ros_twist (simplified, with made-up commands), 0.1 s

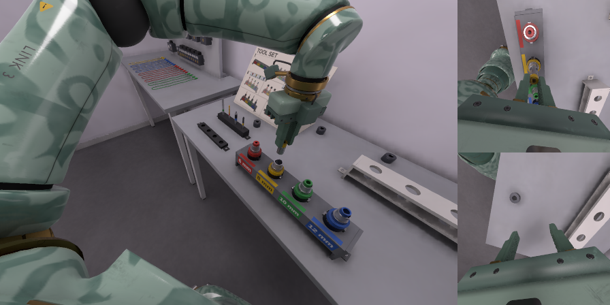R 312 -401 1053, 0 -1 -100, 99 11 0, 62. L 480 14 1062, 0 0 -100, 66 -75 0, 17. Base. Head 23 46. Camera 167 30 1310, 64 27 -72, 39 -92 0

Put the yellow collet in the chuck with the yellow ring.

right_twist: {linear: {x: 0.000, y: 0.000, z: 0.000}, angular: {x: 0.00, y: 0.00, z: 0.00}}
right_gripper: {position: 0.062}
left_twist: {linear: {x: -0.002, y: -0.011, z: -0.011}, angular: {x: 0.00, y: 0.00, z: 0.00}}
left_gripper: {position: 0.000}
cmd_vel: {linear: {x: 0.000, y: 0.000}, angular: {z: 0.00}}
head: {pan: 0.00, tilt: 0.00}
